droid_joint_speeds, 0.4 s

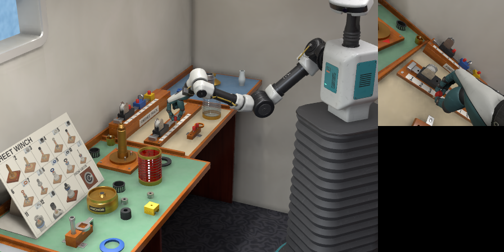R joints 40 14 78 -12 -87 37, 593 -406 92, -1 0 -100, 70 -71 0, 8, tips 14 34 124, 24 57 126, 6 57 124, -10 42 56, -22 42 51. Torso joints 364. Base. Camera 1401 1754 1113, -34 -84 -42, -93 37 0

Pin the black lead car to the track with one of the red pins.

[0.37, 0.06, -0.67, 0.02, 0.33, -0.05, 1.00, -0.001, 0.007, -0.002, -0.001, -0.005, -0.002, 0.000, -0.003, -0.002, 0.000, 0.000, 0.000, 0.000, 0.000, 0.000, 0.000, 0.000, 0.000, 0.000]
